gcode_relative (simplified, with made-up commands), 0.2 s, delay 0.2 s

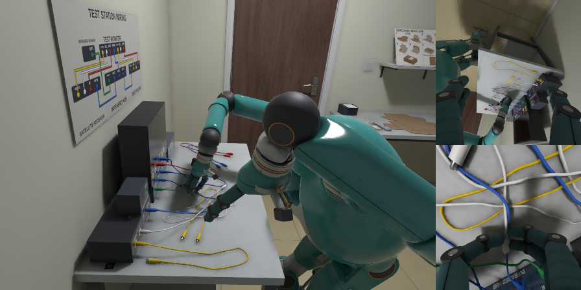R 492 -97 26, 24 0 -97, 53 84 13, 4, tips 0 -14 129, 12 6 131, -12 7 132. L 350 386 298, 12 -41 -90, 96 26 1, 126, tips 0 75 145, 12 -74 147, -12 -74 147. Base. Camera 418 820 613, -1 -92 -38, -100 0 4

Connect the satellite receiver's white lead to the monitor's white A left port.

T1 G91 G1 X13.1 Y-1.7 Z20.0 A-4.8 B3.0 C7.2 S0.0
